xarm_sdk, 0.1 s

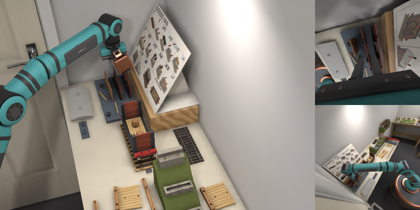R 889 351 128, 0 0 -100, 98 -21 0, 23. Base. Camera 353 -1095 1243, 34 67 -66, 87 -48 -4
arm.set_servo_cartesian([888.8, 351.0, 127.7, -179.9, -0.1, 77.9])
arm.set_gripper_position(177)
base.move(0.0, 0.0, 0.0)

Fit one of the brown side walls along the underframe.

arm.set_servo_cartesian([889.0, 348.9, 128.0, -179.9, -0.1, 77.9])
